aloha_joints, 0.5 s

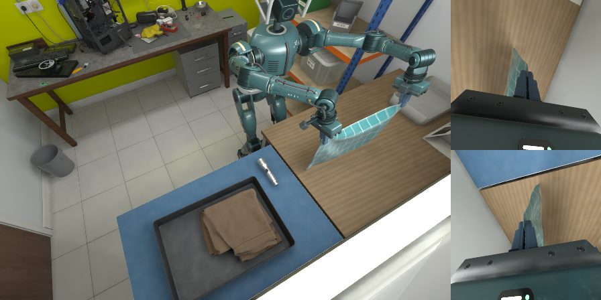R joints 117 21 -113 60 119 -76 -57, 623 -134 301, 23 17 -96, -97 0 -23, 2. L joints 101 35 -80 60 79 -98 -66, 624 302 304, 24 9 -97, 97 0 24, 2. Torso joints 377. Base. Camera 908 -689 1021, -50 21 -84, 44 90 -4
[1.767, 0.605, -1.393, 1.046, 1.373, -1.718, -1.153, 0.02, 2.041, 0.366, -1.976, 1.041, 2.070, -1.321, -0.996, 0.02, 0.377, 0.000, 0.000, 0.000]

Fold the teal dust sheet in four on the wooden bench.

[1.779, 0.596, -1.390, 1.030, 1.374, -1.730, -1.163, 0.00, 2.049, 0.357, -1.975, 1.020, 2.080, -1.338, -1.006, 0.00, 0.359, 0.000, 0.000, 0.000]
